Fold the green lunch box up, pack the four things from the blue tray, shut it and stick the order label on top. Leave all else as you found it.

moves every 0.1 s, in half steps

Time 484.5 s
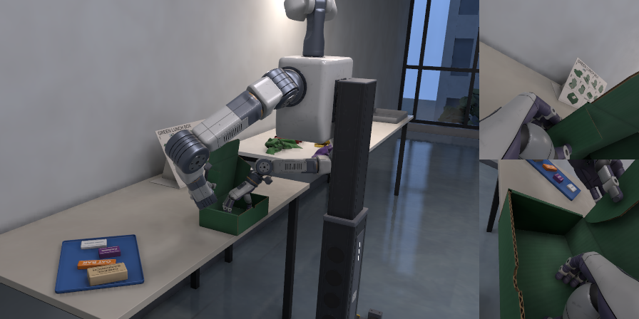C515 R504674695499600500405499468059t515508624i521581626m504583625r487584622l473585609e607618711 L474638682547521586587500451014t514474624i521446625m504444625r488439621l472434609e465577569

Rt501509500i500499500 L501502497t500499500i500501500
Rt501510500i500498500 L499502491t500501500i500498500m500499500r500498500l500498500
Rt500509500i500499500 L495502484t500503500i500496500m500496500r500496500l500495500
Rt500507500i500499500 L491502478t500507500i500489500m500489499r500492500l500491500
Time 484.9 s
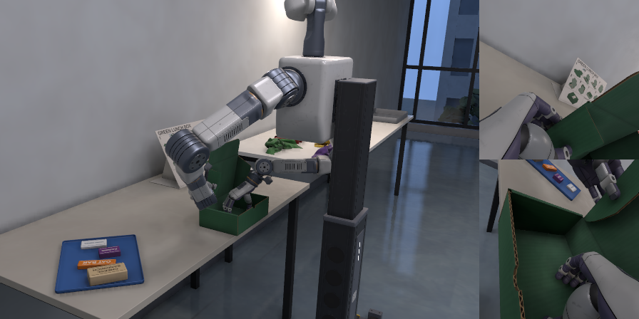C515 R504675695499600500405499468058t515508624i521581625m504582625r487584622l473585609e607618711 L474638680548521585587500451020t514477624i521443626m504440627r488437621l472432609e465576568

Rt500506500 L485502469t501520500i500475499m500477498r500483500l499482500
Rt500505500i500499500 L484502463t502525499i499474498m500471497r500485501l501485500
Rt500504500i500501500 L482502457t501518500i499478499m500482499r500486500
Ri500501500m500501500 L479502447t500505500i500492500m500495500r500492500l501496499
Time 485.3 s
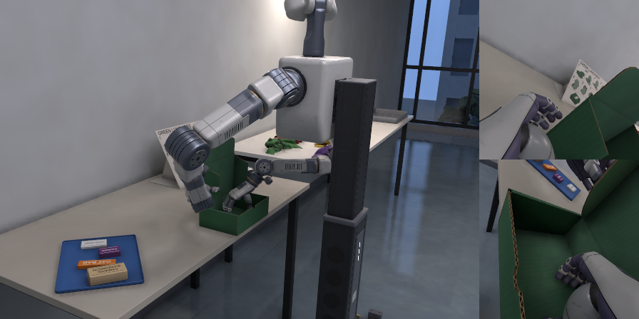C515 R504675695499600500405499468059t515507624i521581625m504582625r487584622l473585609e607618711 L472638674547521586587500451068t515498624i521417625m504414624r488421622l472415610e466573564

L471500431t500494500i501500501m500502501
R504524502 L465500414498502501500t500491500
R499524506t500504501 L461498407495504503500t500493500l500499500e506448461
R489524512 L454494411488508507500i500501500m500501500e504440462
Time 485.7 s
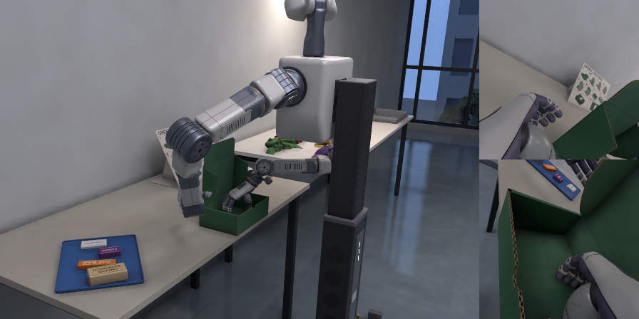C515 R504675695499600499405499468059t515507623i521581625m504582625r487584622l473585609e607618711 L467638659548522585587500451066t515494624i521414625m504414625r488415622l473412609e467565556

R472524522t500504501 L450486427480512513500
R458524531t499507500 L445484442474516519500
R450524536t496514500i499501500m500499500 L437484459472516522500
R448524537t496520499i499498500m500498500 L429488473473516524500
